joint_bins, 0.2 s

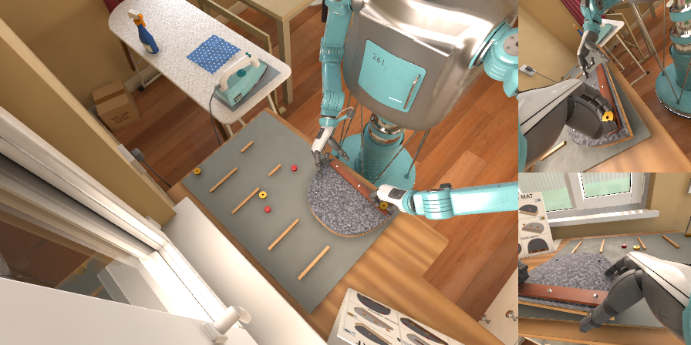R joints -2 13 -38 118 -6 -48 73, 385 15 54, 15 71 -69, 97 -22 -2, 68, tips 15 -12 123, 16 98 126, 6 44 75. L joints 73 66 -96 110 102 -40 -55, 388 226 66, 0 0 -100, -12 99 0, 18, tips 15 -31 124, 23 -63 124, 6 -65 125. Torso joints 302. Base. Camera 849 310 1043, -24 -41 -88, -72 69 -12

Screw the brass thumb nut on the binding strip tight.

128 128 128 128 128 128 128 176 128 128 128 128 128 128 128 128 128 128 127 129 127 131 125 123 9 128 128 128 128 128 128 128 128 128 128 128 128 128
